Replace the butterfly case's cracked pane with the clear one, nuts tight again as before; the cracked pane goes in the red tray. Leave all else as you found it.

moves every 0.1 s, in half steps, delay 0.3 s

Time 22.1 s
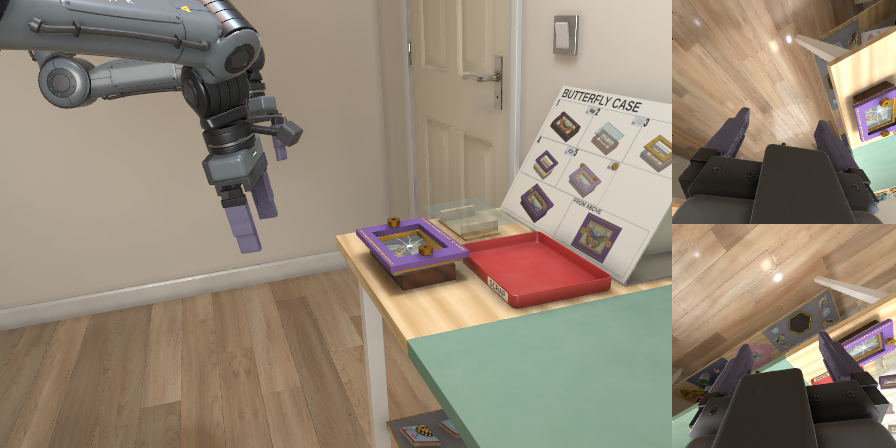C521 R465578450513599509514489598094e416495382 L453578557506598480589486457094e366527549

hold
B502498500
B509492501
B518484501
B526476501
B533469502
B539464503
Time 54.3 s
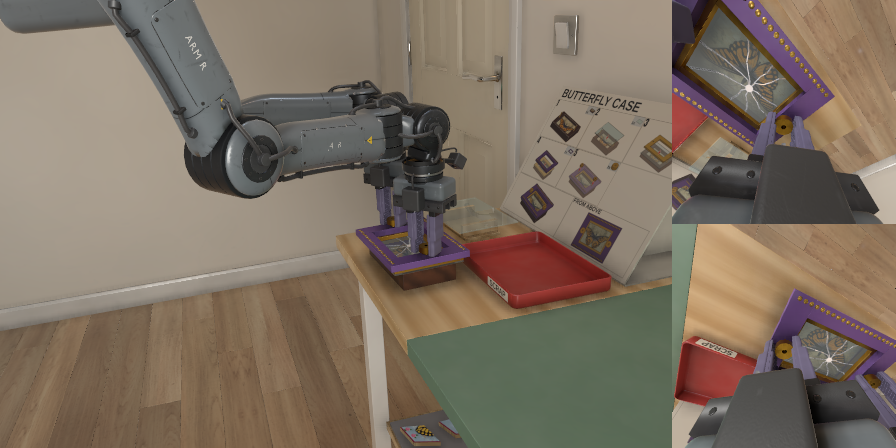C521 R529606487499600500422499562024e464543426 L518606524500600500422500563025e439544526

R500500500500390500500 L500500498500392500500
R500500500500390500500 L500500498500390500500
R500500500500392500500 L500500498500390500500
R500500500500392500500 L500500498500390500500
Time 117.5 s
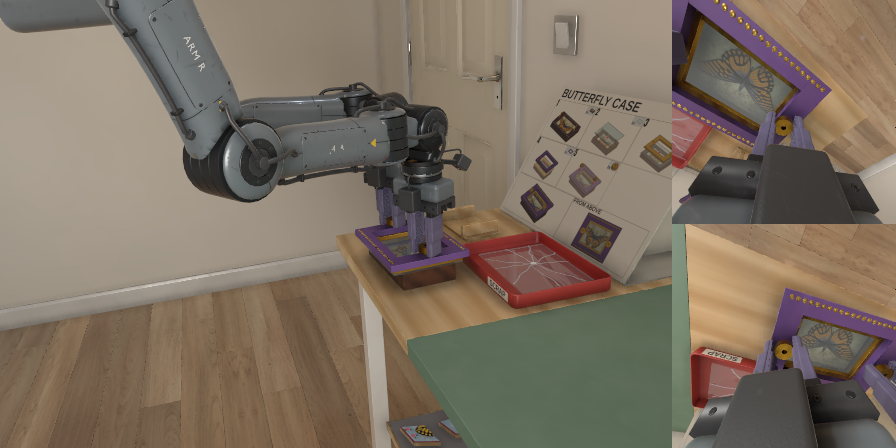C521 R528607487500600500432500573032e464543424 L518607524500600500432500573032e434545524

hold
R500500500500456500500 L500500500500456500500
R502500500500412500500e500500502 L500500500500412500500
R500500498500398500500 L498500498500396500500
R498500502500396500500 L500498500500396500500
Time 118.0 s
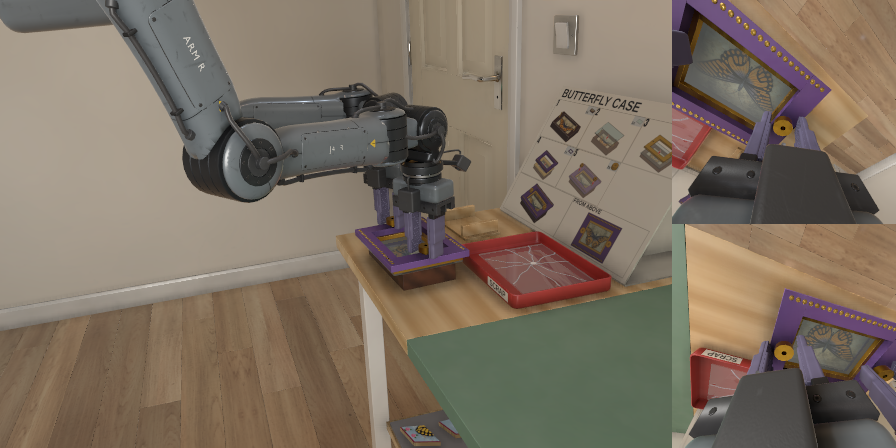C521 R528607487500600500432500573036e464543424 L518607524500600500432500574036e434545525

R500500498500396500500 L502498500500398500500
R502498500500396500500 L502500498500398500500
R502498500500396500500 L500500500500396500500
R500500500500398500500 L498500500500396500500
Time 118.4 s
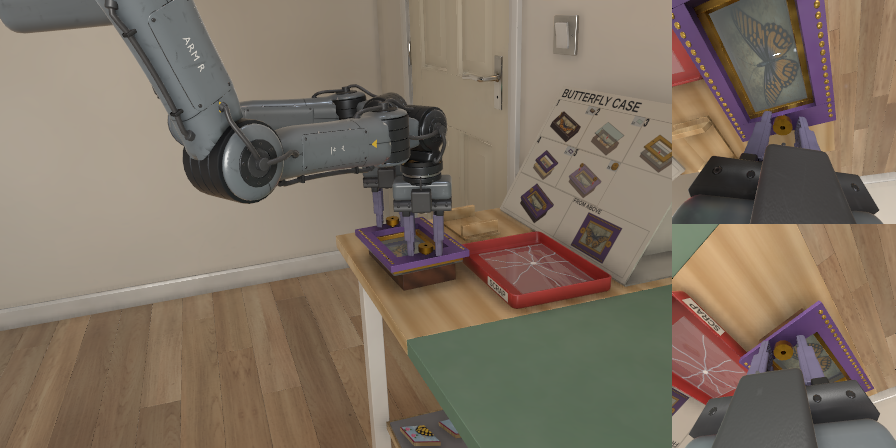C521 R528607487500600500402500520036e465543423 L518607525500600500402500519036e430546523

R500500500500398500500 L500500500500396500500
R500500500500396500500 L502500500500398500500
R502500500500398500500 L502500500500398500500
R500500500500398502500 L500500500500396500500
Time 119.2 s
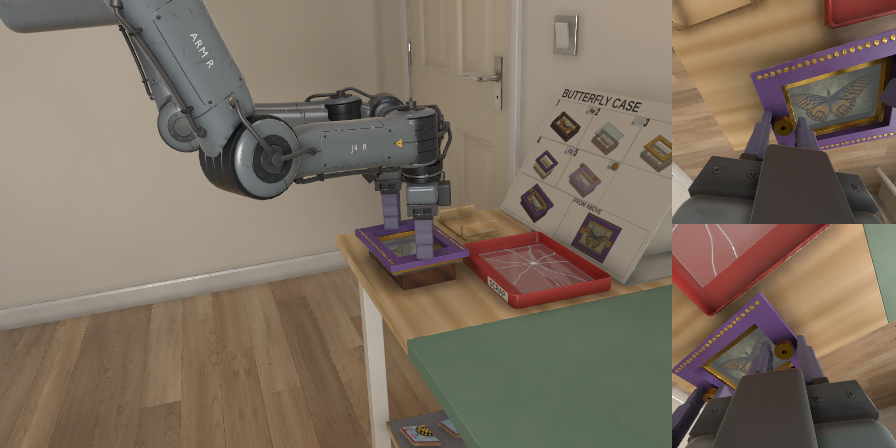C521 R528607487500600500492500400036e470542422 L518607524500600499492499400036e427547521

R498498502500396502500 L500500500500396500500
R502498502500398500500e549476499 L500500500500398500500
R502500500500398500500 L500500500500398500500e526494492
R500500498500398500500 L502498500500398500500
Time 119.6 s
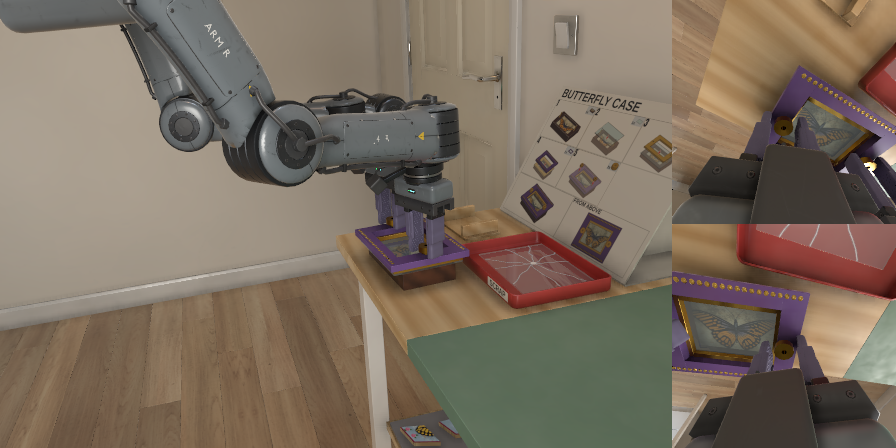C521 R528607487500600500566500425036e478539423 L518607524500600500566500425036e429547522

R500500500500398500500 L500498498500398500500
R498500500500398502500 L498500500500396502500
R500500500500396502500 L500500500500396502500
R502500500500396500500 L502500500500396500500e516496493
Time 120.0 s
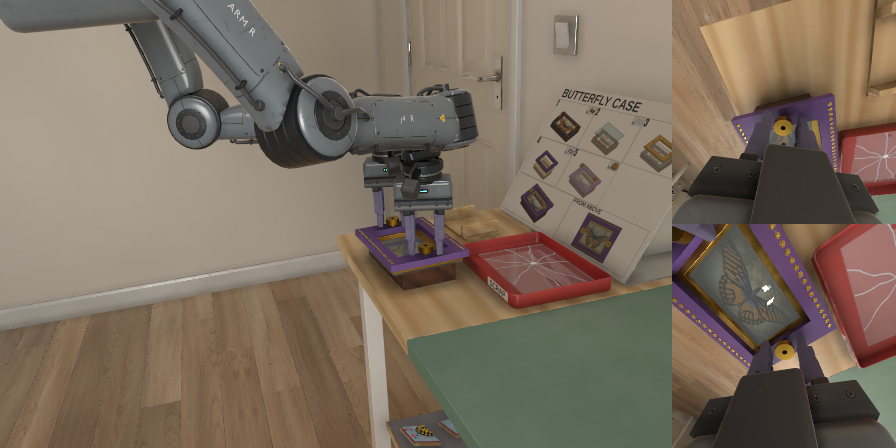C521 R529607487500600500600500494036e488533421 L518607524501600500600499493036e434546520

R500498500500398500500 L500500500500398500500e500500500
R498500502500398500500 L498500502500398500500e500500502
R500500502500396500500 L500500500500396500500e500500500
R502498498500404500500 L500500498500404500500e500500502
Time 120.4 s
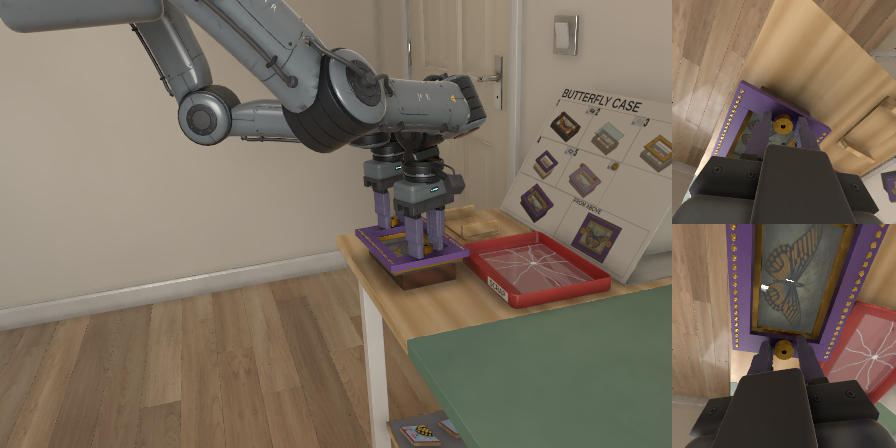C521 R529607487500600500575500567036e496528420 L518606524500600500575500567036e438544518

R500498500500442500500 L500500500500440500500
R500500500500480500500
L500500500
R500500500500500500464 L500500500500500500464
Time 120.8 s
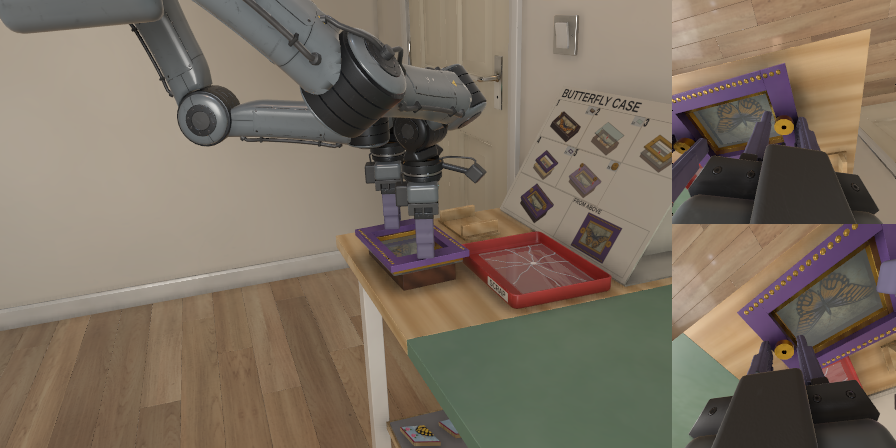C521 R529607487500600500507500600036e502523419 L518607524500600500508500600036e438544518

hold
L500500500
hold
hold
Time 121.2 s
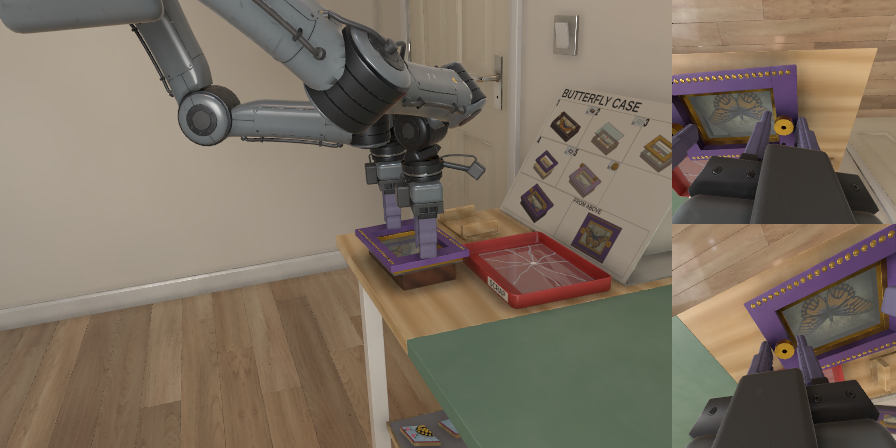C521 R529607487500600500498500600036e503523419 L518607524500600500498500600036e439544518

hold
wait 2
R500500500500544500500 L500500500500544500500
R500500500500588500500 L500500500500588500500
R500500502500604500500 L498500500500604500500
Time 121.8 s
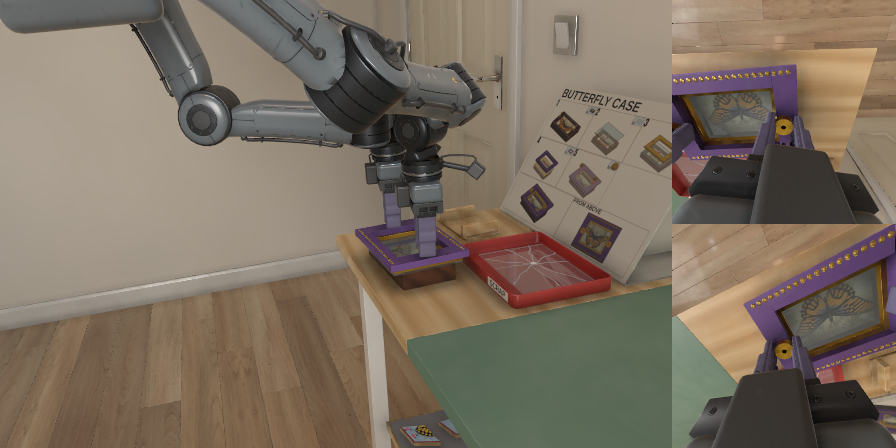C521 R529606487500600500498500600024e503523419 L518606524500600500498500600025e439544518

R500500502500604500500 L498500500500604500500
R500500502502604500500 L500500500500604500500
R500500502502604500500 L500500500500604500500
R500500502500604500500 L500500500500604500500
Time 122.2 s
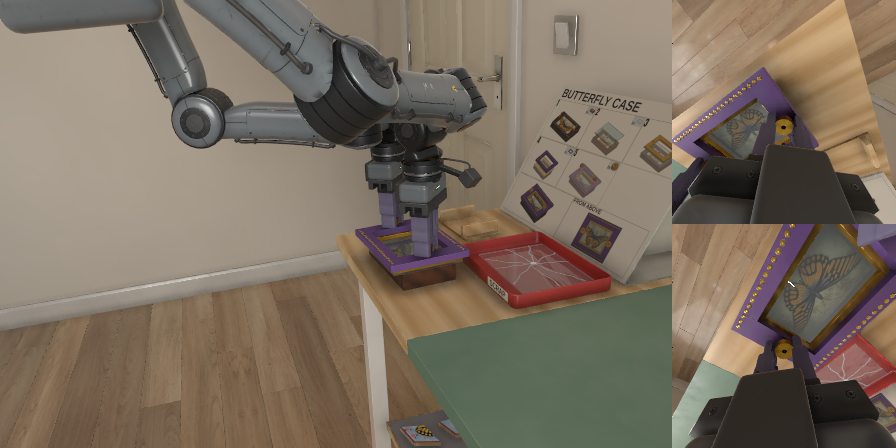C521 R529607487500600500557500582024e499526420 L518607524500600500557500582025e435545520

R500500502500604500500 L500500502500604500500
R500500502500604500500 L500500502500602500500
R500500502502604500500 L500500500500602500500
R500500502502604500500 L500500500500604500500
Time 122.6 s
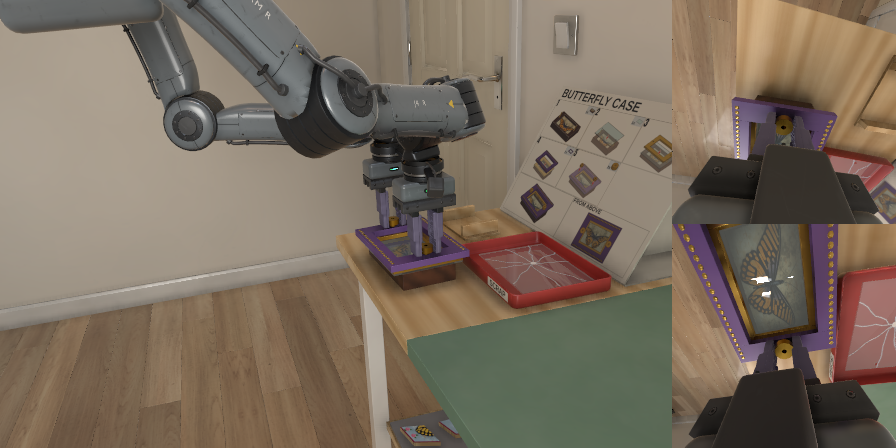C521 R529607487500600500599500517024e493530421 L518607524500600500599500516025e431546521

R500500502500602500500 L500500500500604500500
R500500502500602500500 L500500500500602500500
R500500502500604500500 L500500500500602500500
R500500502500604500500 L500500500500604500500
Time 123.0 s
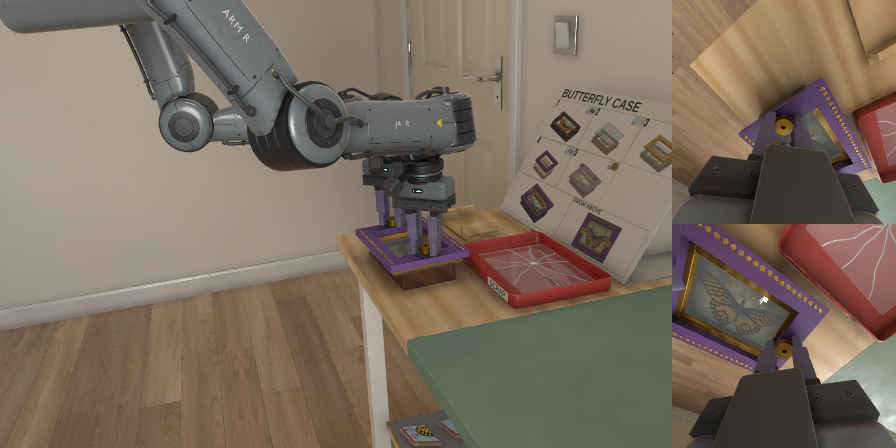C521 R529607487500600500581500441024e485535422 L518607524500600500581500441025e428547522

R500500502500604500500 L500500500500604500500
R500500502500604498500 L500500500500602500500
R500500500500602498500 L500500500500602500500
R500500500500602500500 L500500500500604500500
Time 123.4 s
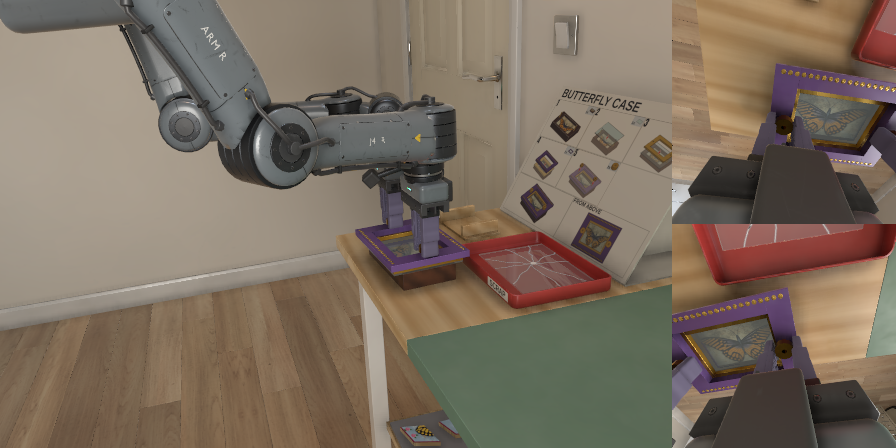C521 R529607487500600500515500401024e475540423 L518607524500600500515500401025e427547522

R500500500500604500500 L500500500500604500500
R500500502500604500500 L500500500500604500500e523494506
R500500502500602498500 L500500500500602500500
R500500502500604498500 L500500500500602500500
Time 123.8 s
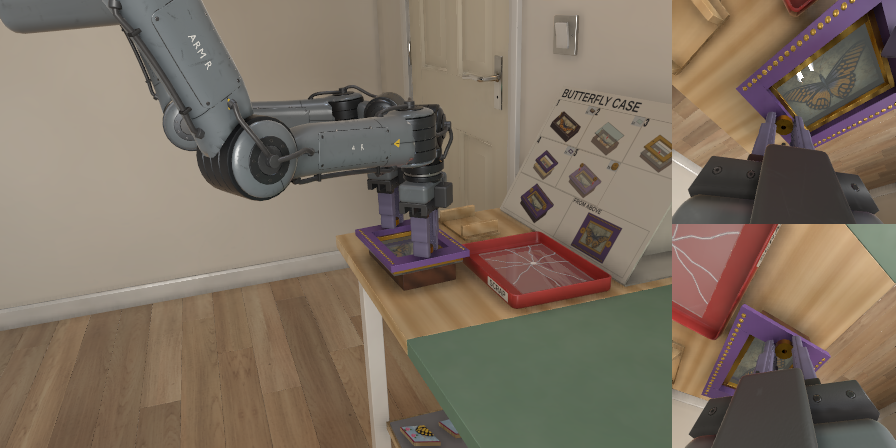C521 R529607487500600500449500414024e469542423 L518607524500600500448500414025e429547522

R500500500500604500500 L500500500500604500500
R500500500500602500500 L502500500500604500500
R500500502500602500500 L502500500500602500500
R500500502500602500500 L500500500500602500500e512494510
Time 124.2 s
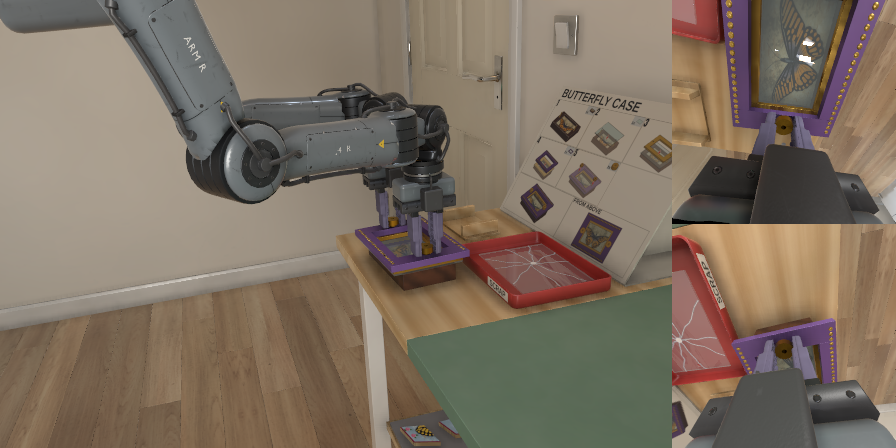C521 R529607487500600500401500487024e465543423 L518607524500600500401500486025e434546524

R500500502500596498511 L500500500500596500512e502498502
R500500500500560498500 L500500500500560500500
R500500500500520500500 L500500500500520500500
hold
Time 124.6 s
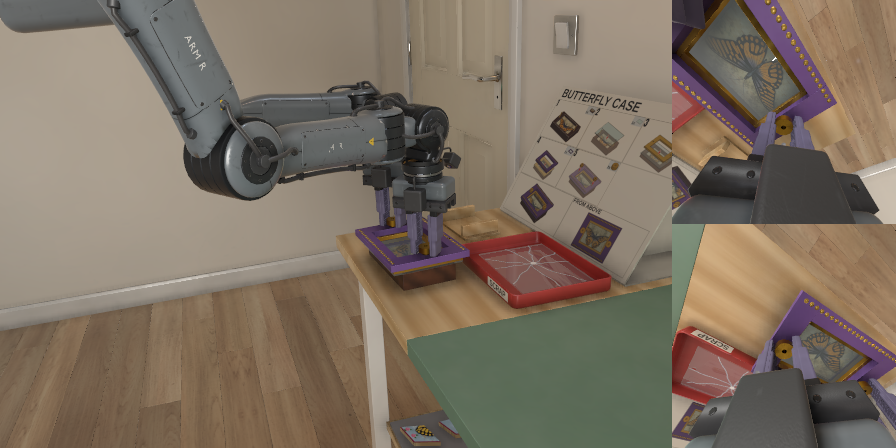C521 R529607487500600500420500560024e464543425 L518607524500600500420500560025e438544527

L500500500500500500500
hold
hold
hold
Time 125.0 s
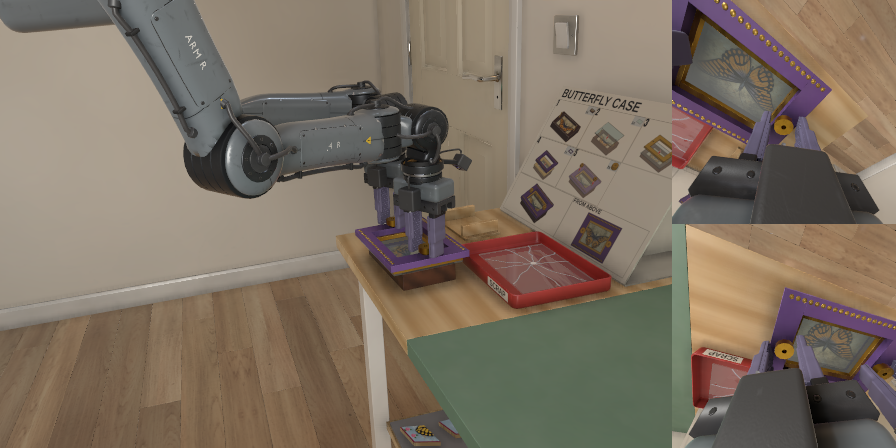C521 R529607487500600500432500573035e464542426 L518607524500600500432500573037e439544527

R500500500500456500500 L500500500500456500500
R500500500500412500500 L500500500500412500500
R500502500500398500500 L498500498500396500500
R500500500500396500500 L500500500500396500500
R500500500500396500500 L500500502500398500500
R500500500500398500500 L500500500500398500500
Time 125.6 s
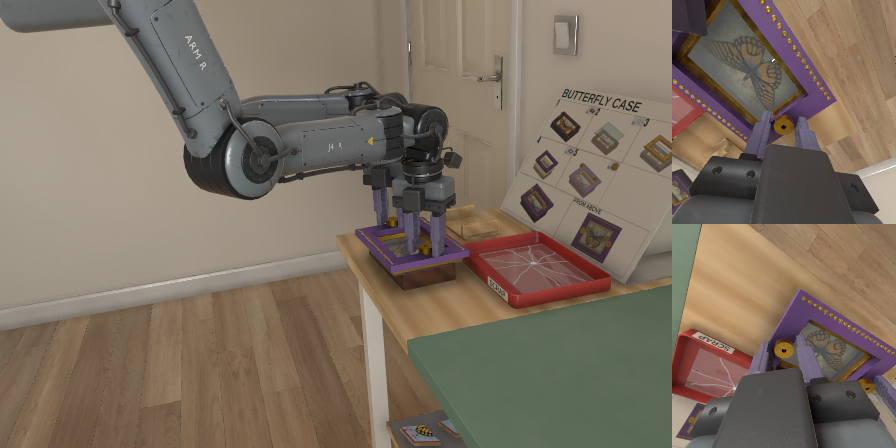C521 R529607487500600500412500547035e464543425 L518607524500600500412500547037e436545525

R500500500500398500500 L500500498500398500500
R500500500500396500500 L500500500500396500500
R500500500500396502500 L500500500500396500500
R502500500500398502500 L500500500500396500500
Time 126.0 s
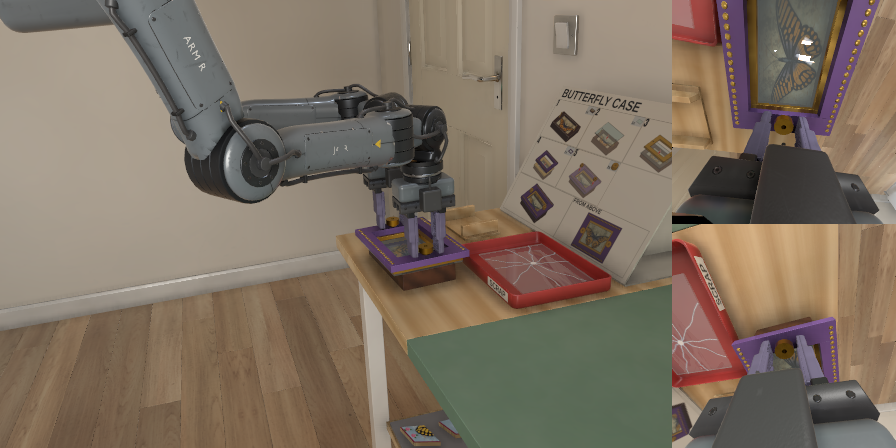C521 R529607487501600500404500471035e465543423 L518607524500600500404500471037e431546523

R502498500500398500500 L500500500502398500500
R500500500500396500500 L500500500502398500500
R498502500500396500500 L500500500500398500500
R500500500500398500500 L502500500500398500500
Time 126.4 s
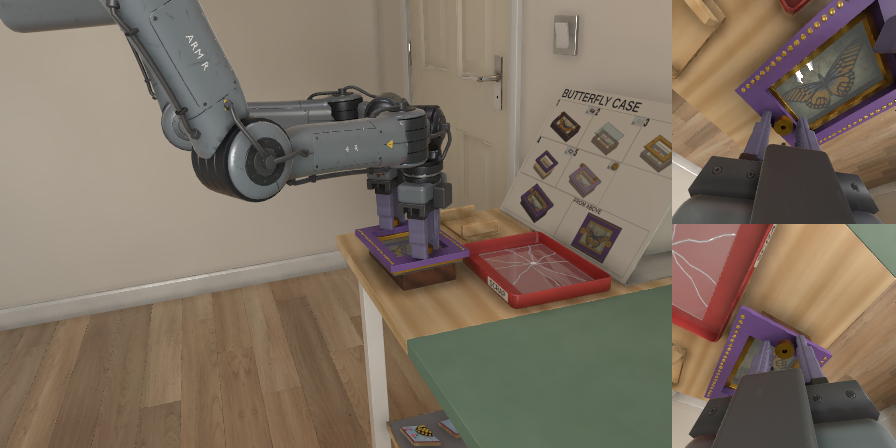C521 R529607487500600500454500411035e468542422 L518607524500600499455499411037e428547522

R500500500500398502500 L502500500500398500500
R502498500500398502500 L500500500500396500500
R500500500500398500500 L500498500500396500500
R500500500500396500500e547480500 L500500500500396500500
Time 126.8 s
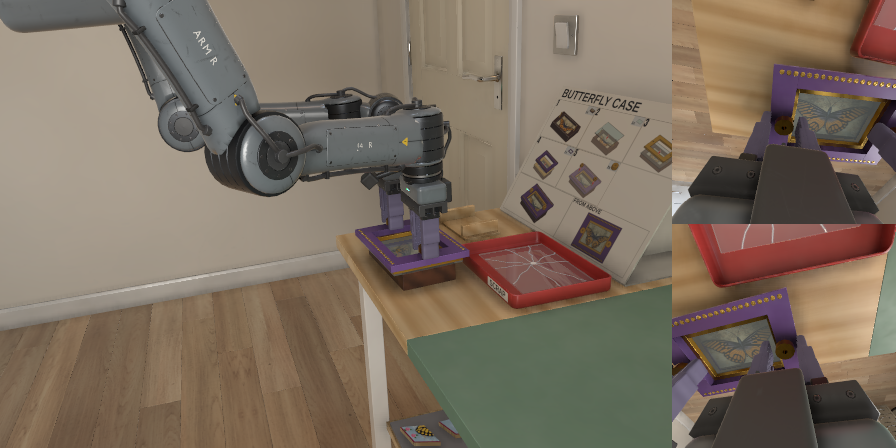C521 R528607487501600500531500405035e472541422 L518607524500600500531500405037e427547522

R500500500500396500500 L500500500500398500500
R502498500500398500500 L502500500500398500500
R500500500498398502500 L500500500500398500500
R500500500498398502500 L500500500500396500500
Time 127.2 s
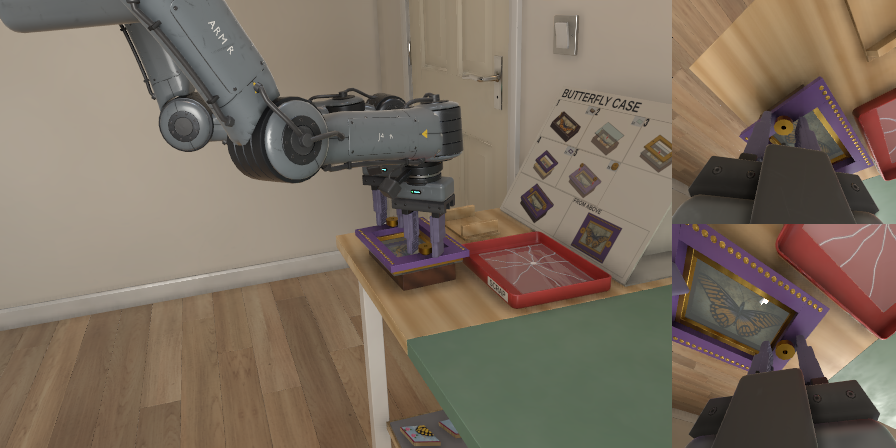C521 R528607487500600500590500456035e480538422 L518607524500600499590500456037e429547521

R500500500500398500500 L500500500500396502500
R500500500500398500500 L500500500500398502500
R500500500500398502500 L500500500502398500500
R500500500500396502500 L500500500502398500500
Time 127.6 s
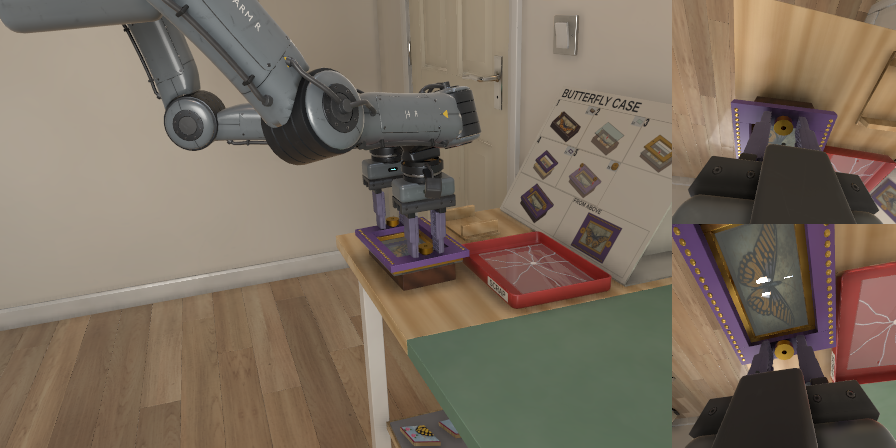C521 R529607487500600500594500533035e490532422 L518607524501600500594499533037e432546520

R500500500500396500500 L500500500500398500500e520494491
R500500500500404500500 L500500500500404500500e506498499
R500500500500442500500 L498500502500440502500
R500498500502480500500
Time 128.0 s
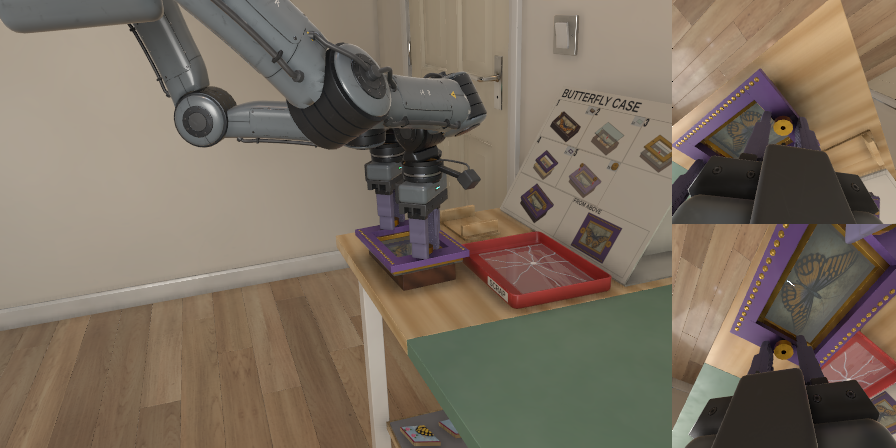C521 R529607487500600499543500590035e498527420 L518607524500600500543500590037e437544518

L500500500500498500500
R500500502500502500464 L500500500500500500464
L500500500
R500500502500500500500
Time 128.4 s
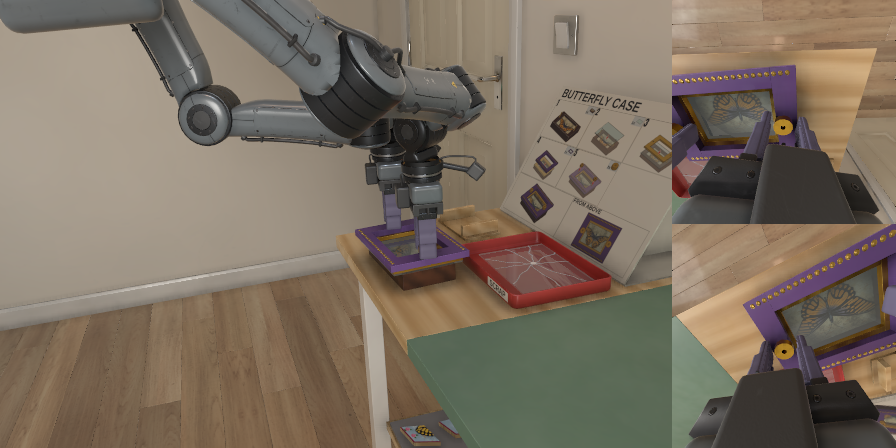C521 R529607487500600500498500600035e501524419 L518607524500600500498500600037e439544518

hold
hold
hold
hold
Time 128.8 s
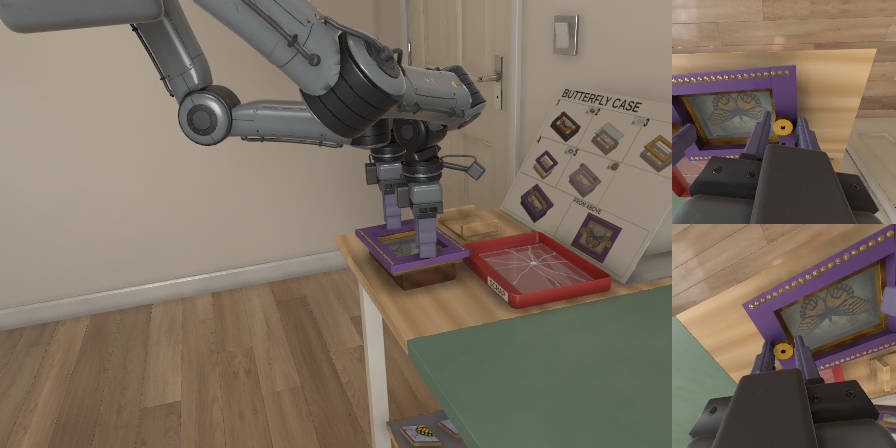C521 R529607487500600500498500600025e501524419 L518607524500600500498500600035e439544518

hold
R500500500500544500500 L500500498500546500500
R500500500500588500500 L500500498500590500500
R498500502500602500500 L500500500500602500500
R500500502500604500500 L500500500500602500500
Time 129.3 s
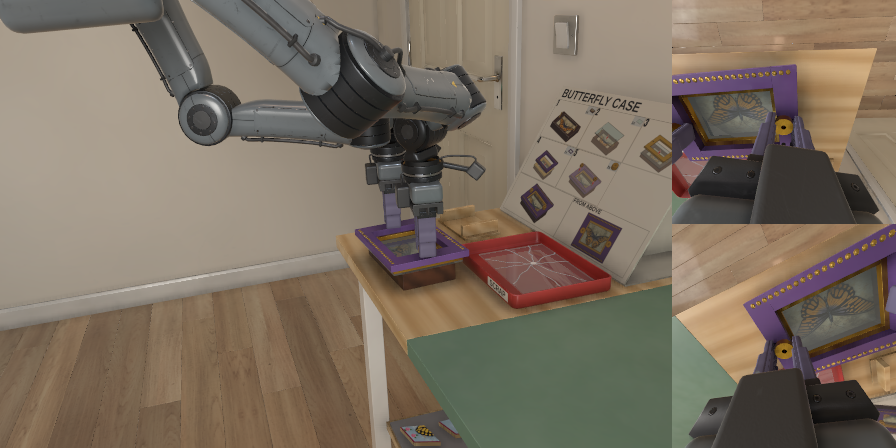C521 R529607487500600500503500600025e501524419 L518607524500600500503500600025e439544518

R500500502502606500500 L500500500500604500500
R500500502502606500500 L498500500500604500500
R502500502500604500500 L500500500498602500500
R502500502500604500500 L500500500498602500500
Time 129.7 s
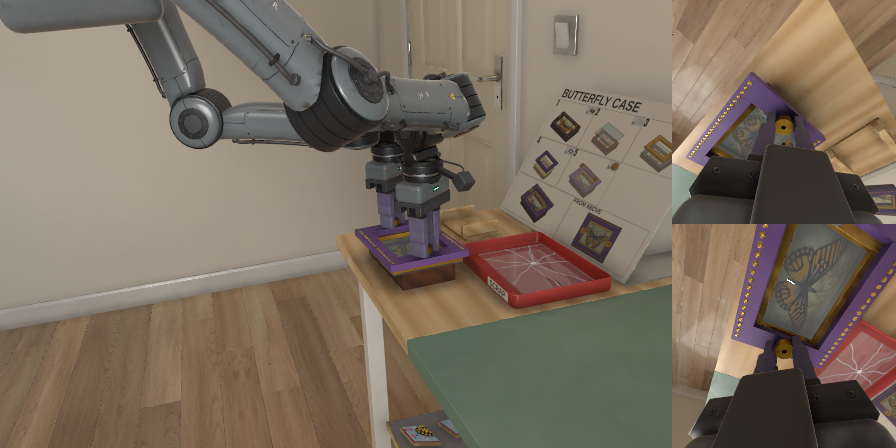C521 R529607487500600499564500577025e496528420 L518607524500600500565500576025e434546521

R500500502502604500500 L500500500500604500500
R500500502502604500500 L500500500500604500500
R500500502500606500500 L500500500500602500500
R500500502500606500500 L500500500500602500500
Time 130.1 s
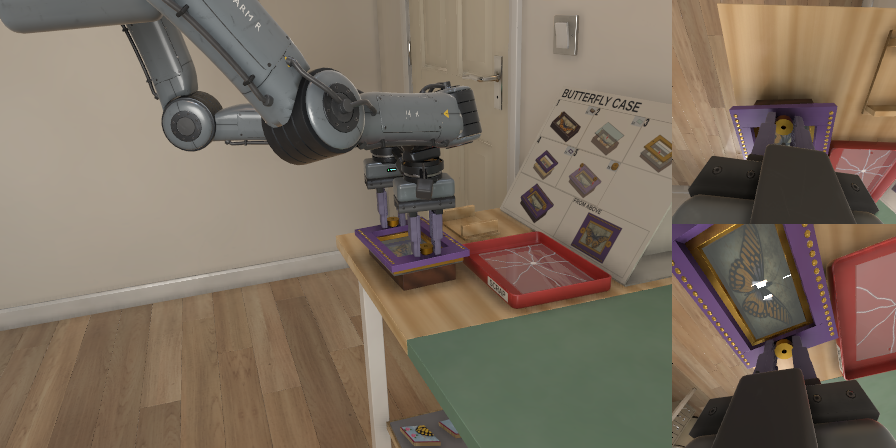C521 R529607487500600500600500498024e489533422 L518607524500600500600500497025e430547521

R500500502500604500500 L500500500500604500500
R500500502500604500500 L500500500500604500500
R500500502500604500500 L500500500500602500500
R500500502500604500500 L500500500500602500500
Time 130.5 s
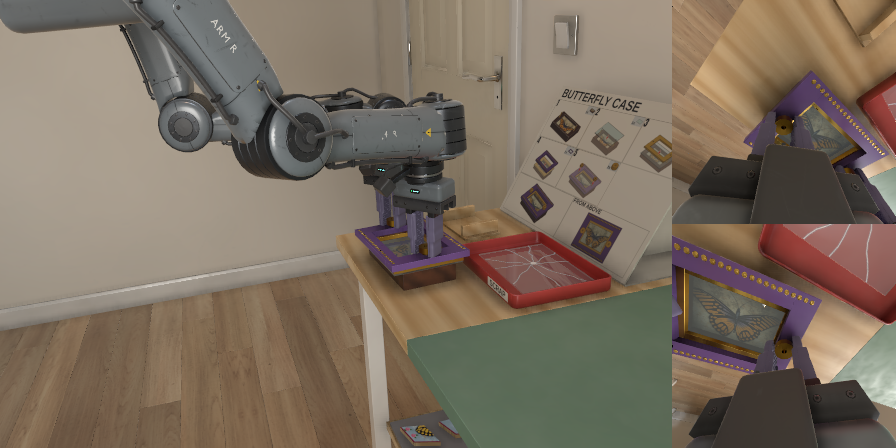C521 R529607487500600500568500427024e480538423 L518607524500600500568500427025e428547522

R500500502500604498500 L500500500500604500500
R500500502500606498500 L500500500500604500500
R500500500500606500500 L500500500500604500500
R500500500500604500500 L500500500500604500500
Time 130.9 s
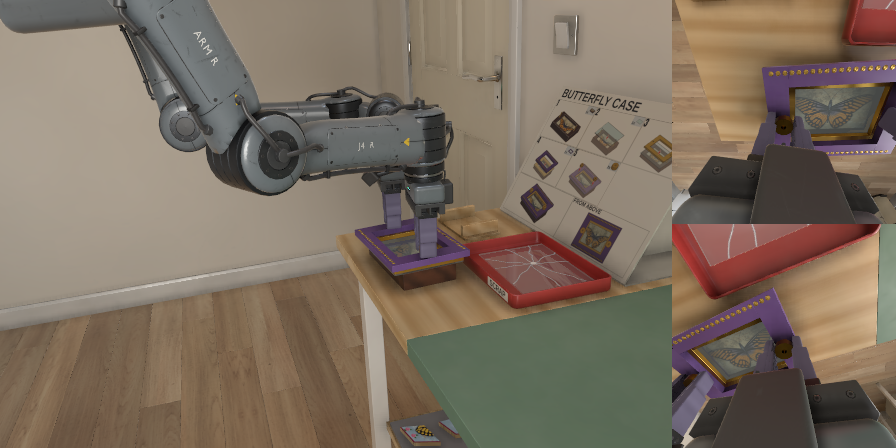C521 R529607487500600500496500400024e472541423 L518607524500600500496500400025e428547522

R500500500500604498500 L500500500500602500500e523494506
R500500500500604498500 L500500500500602500500
R500500500500604500500 L500500500500604500500
R500500500500604500500 L500500500500604500500
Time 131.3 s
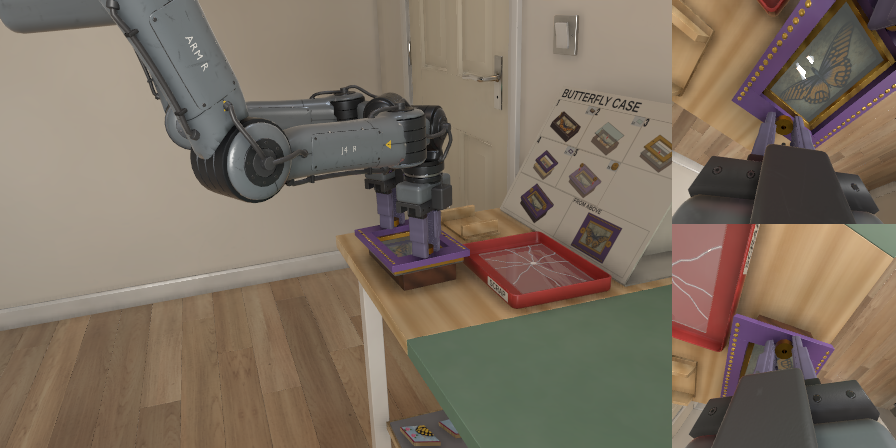C521 R529607487500600500426500433024e467543423 L518607524500600500426500433025e430547523

R500500502500604500500 L502500500500604500500
R500500502500602498500 L502500502500602500500
R500500502500602498500 L500500502500602500500e512494510
R500500502500596500511e497498508 L500500500500596500511e500500502
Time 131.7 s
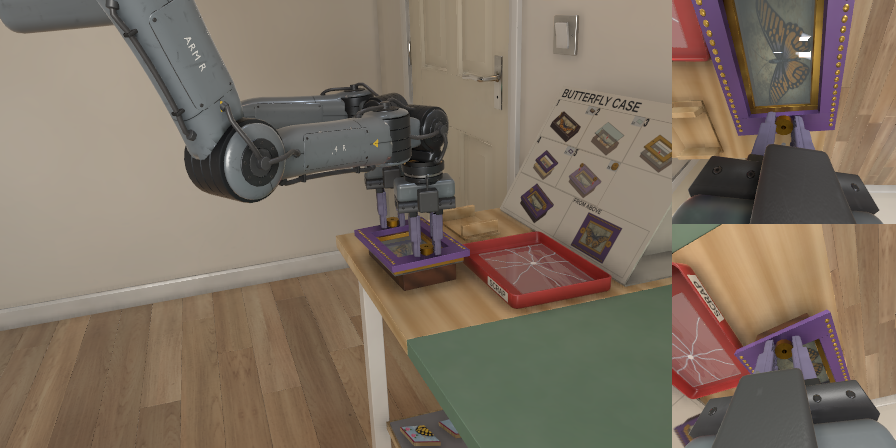C521 R529607487500600500400500506024e465543424 L518607524500600500400500506025e435545525

R500500500500558500500 L498500500500560500500
R500500500500520500500 L500500500
hold
L500500500500500500500
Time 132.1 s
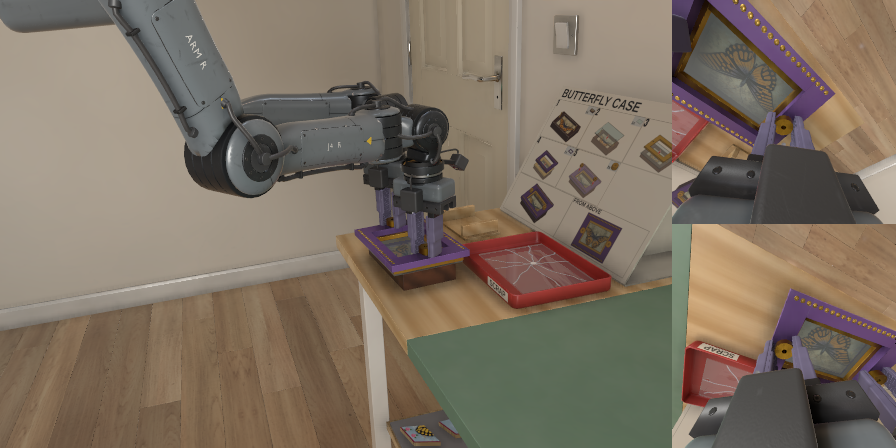C521 R529607487500600500429500571024e464542426 L518607524500600500429500571025e438544527

R500500500
hold
hold
R500500500500454500500 L500500500500454500500
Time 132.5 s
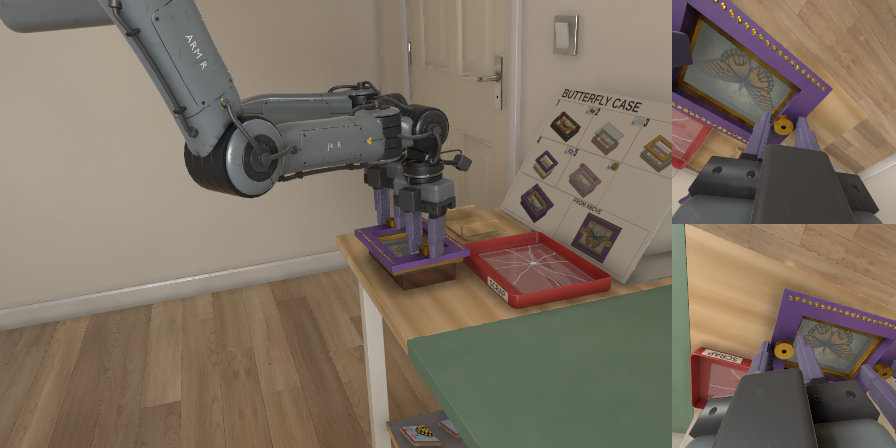C521 R529607487500600500432500573035e464542426 L518607524500600500432500573036e439544527

R500500500500410500500 L500500500500410500500
R498500498500394500500 L498500498500394500500
R500500498500394500500 L500500500500392500500
R500500500502394500500 L502500500500394500500
R500500502502394500500 L500500500502394500500
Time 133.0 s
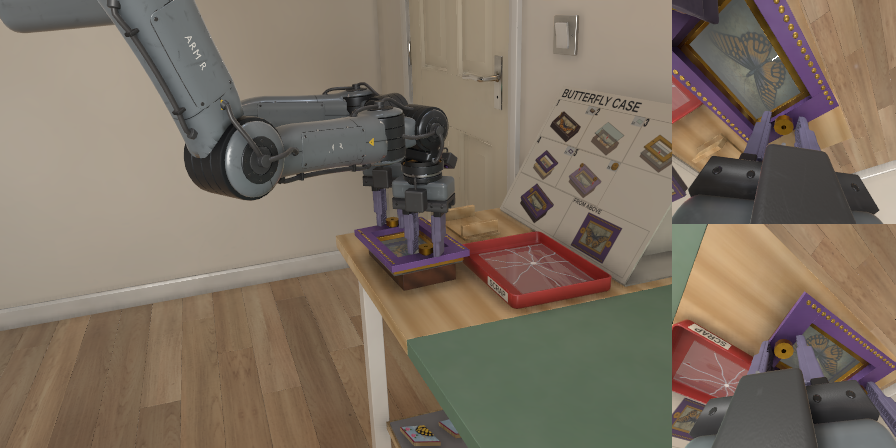C521 R529607487500600500407500537035e464543425 L518607524500600500407500538036e436545525

R500500500500394500500 L500500500502394500500
R502500500500394500500 L500500500500396500500
R502500500500394500500 L500500500500394500500
R500500500500394500500 L500500500500394500500
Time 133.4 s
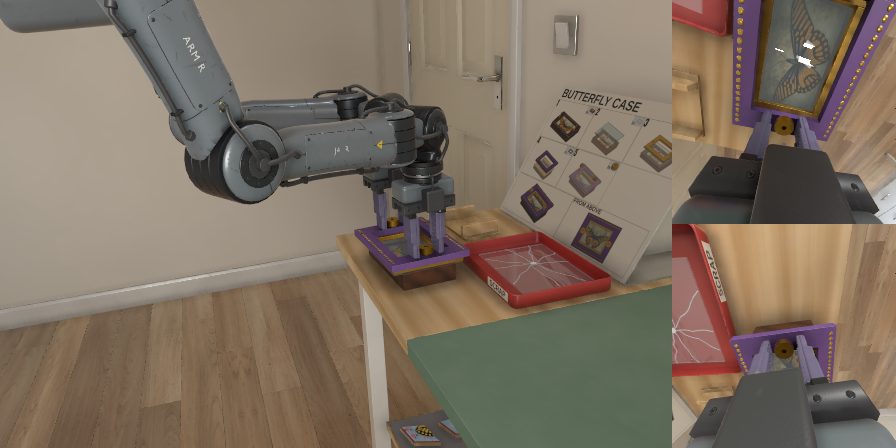C521 R529607487500600500406500467035e465543423 L518607524500600500406500467036e431546523

R500500500500394500500 L500500500500394500500
R500500500500394500500 L500500500500394500500
R500500500500396502500 L500500500500394500500
R500500500498394502500e533486506 L500500500502394500500
